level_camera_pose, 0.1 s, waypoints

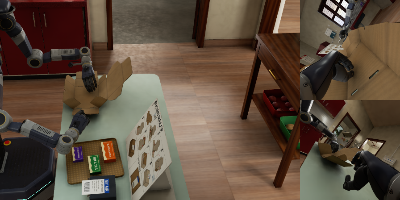R -299 1238 1423, 18 69 70, 17 -72 67, 26, tips 17 18 106, 16 76 107, 6 43 74, -10 40 66, -22 39 59. L -311 1293 1789, 31 86 -40, 2 42 91, 4, tips 13 -38 124, 21 -57 125, 4 -57 125, -12 -58 122, -27 -60 109. Base. Camera 2054, 2 60 80, 100 -4 0
R425810606518569570517428567026t500500500i500500500m500500500r500500500l500500500 L422823697531586460502542591004t500500500i500500500m500500500r500500500l500500500 B500500500

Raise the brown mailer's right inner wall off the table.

R426818612518570570517428567033t499495503i499505503 L422827697529587460502541591026t511521504
